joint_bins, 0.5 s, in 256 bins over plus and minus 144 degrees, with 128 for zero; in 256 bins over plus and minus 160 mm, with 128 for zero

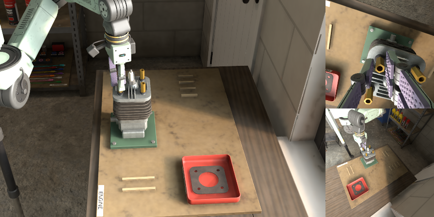R joints -72 115 60 121 53 100 103, 557 4 238, 0 0 -100, -29 96 0, 19. Torso joints 617. Base. Camera 593 -1036 1005, 7 76 -64, 100 -7 2

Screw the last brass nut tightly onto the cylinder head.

128 128 128 128 128 128 73 41 128 128 128 128
